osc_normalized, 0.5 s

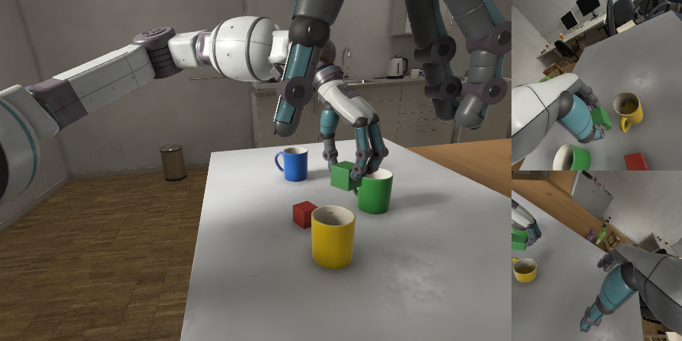R 709 -140 331, 0 0 -100, 100 0 0, 119, tips 21 -14 152, 30 130 154, 6 130 155. L 815 169 164, -2 -2 -100, -52 85 -1, 39, tips 21 -26 153, 30 -85 155, 6 -86 154. Camera 594 -373 373, 7 94 -35, 99 -9 -7

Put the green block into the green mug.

[0.000, 0.000, 0.000, 0.000, 0.000, 0.000, -1.00, 0.000, 0.000, 0.000, 0.000, 0.000, 0.000, 0.000, 0.000, 0.000, 0.517, 0.450, -0.030, 0.002, 0.006, 0.498, 0.58, 0.000, 0.000, 0.000, 0.000, 0.000, 0.000, 0.000, 0.000, 0.000]
